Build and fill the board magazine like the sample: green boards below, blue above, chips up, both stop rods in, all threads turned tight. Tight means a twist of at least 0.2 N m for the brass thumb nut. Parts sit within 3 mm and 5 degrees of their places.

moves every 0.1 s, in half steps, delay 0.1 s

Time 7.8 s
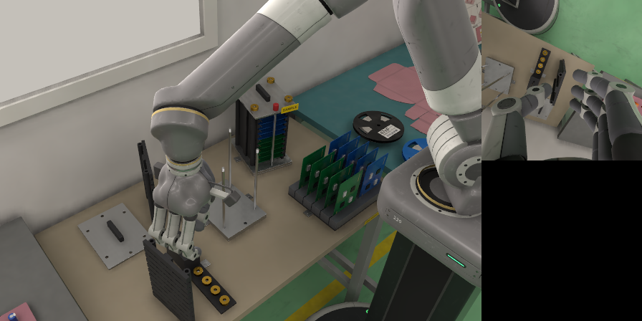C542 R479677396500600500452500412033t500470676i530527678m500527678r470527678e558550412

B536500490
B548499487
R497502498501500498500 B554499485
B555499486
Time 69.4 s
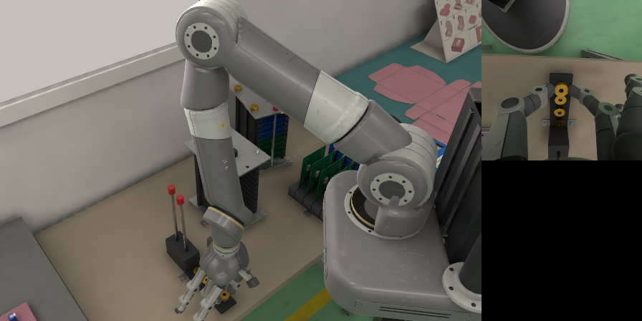C542 R495753413497600497424496436022t500475676i530611668m500521678r470612667e491589429

R495396520499500502500i500496502r500497502
R492392530r500495503
R489392542
R486394552r500496502
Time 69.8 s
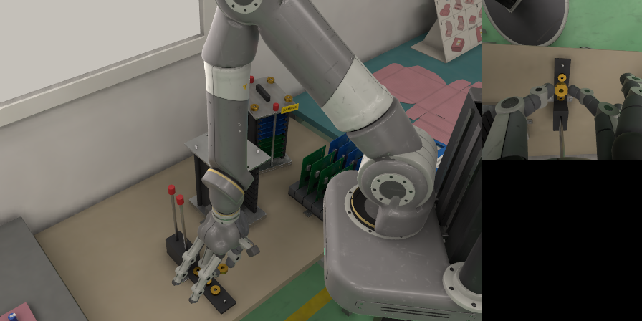C542 R493730418495600497424494436022t500475676i530606671m500521678r470609669e507566423

R484400560r500497502
R480406570
R479412580e562464481
R478420589e547476491
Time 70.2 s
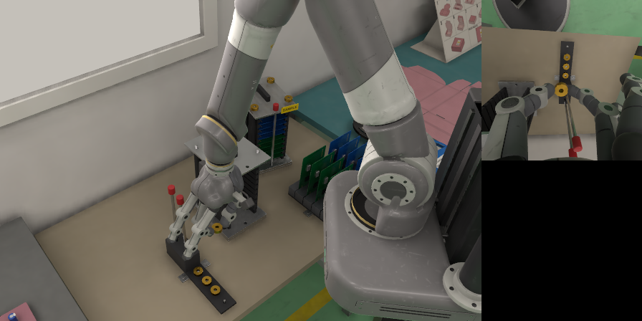C542 R490708432495600497424494436022t500475676i530606671m500521678r470606671e527550416

R475428594
R474438600
R473448605500500500500
R473460609
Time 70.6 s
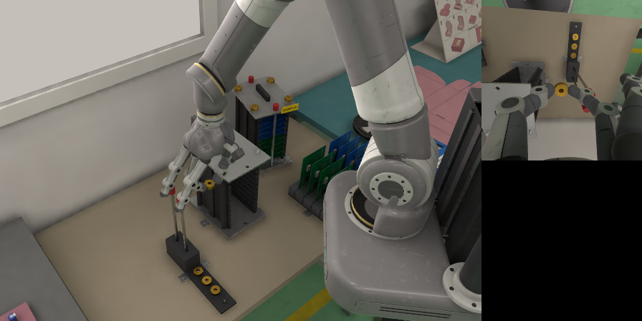C542 R484693453495600496424494436022t500475676i530606671m500521678r470605671e535546416

R471474613
R470486615
R472500616
R474516608
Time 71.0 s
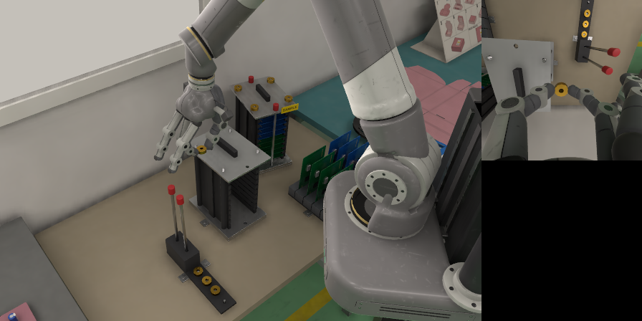C542 R478688478496600496424494436022t500475676i530606671m500521678r470605671e531551426

R476532593
R481540565
R491536532501500503500
R497524510
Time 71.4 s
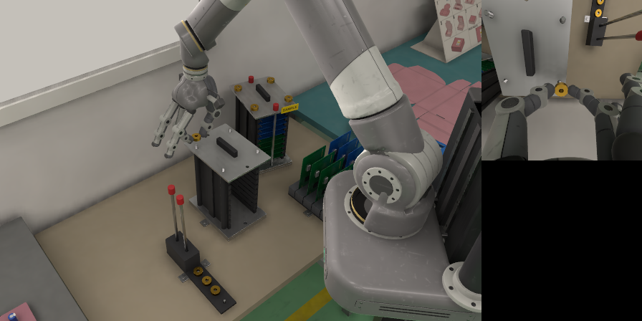C542 R474695496496600495424494436022t500475676i530606671m500521678r470605671e523561439

hold
hold
R501500498
hold
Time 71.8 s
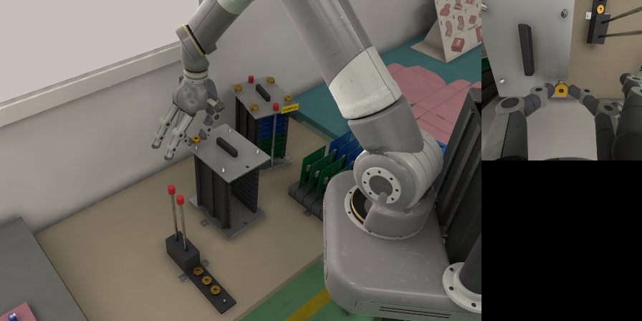C542 R473697497495600496424493436022t500475676i530606671m500521678r470605671e522563441

hold
R499504497
R499506497
R501506498
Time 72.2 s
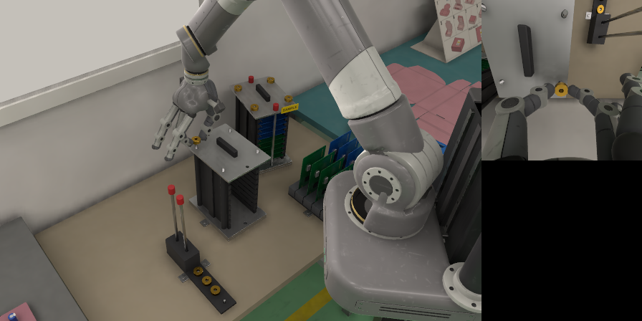C542 R474698496495600496424493436022t500475676i530606671m500521678r470605671e522562441

R500506500
R500506500
R500504500
R500504500
